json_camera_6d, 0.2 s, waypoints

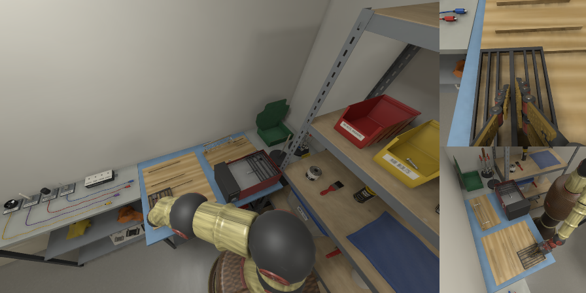R -360 365 1017, -24 14 96, 91 -32 28, 10. Base. Camera 1050, 0 -65 -76
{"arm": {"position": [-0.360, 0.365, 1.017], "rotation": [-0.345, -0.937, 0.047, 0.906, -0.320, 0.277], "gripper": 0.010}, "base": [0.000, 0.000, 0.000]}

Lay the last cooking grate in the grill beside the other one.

{"arm": {"position": [-0.358, 0.351, 1.003], "rotation": [-0.346, -0.937, 0.048, 0.906, -0.321, 0.278], "gripper": 0.000}, "base": [0.000, 0.000, 0.000]}
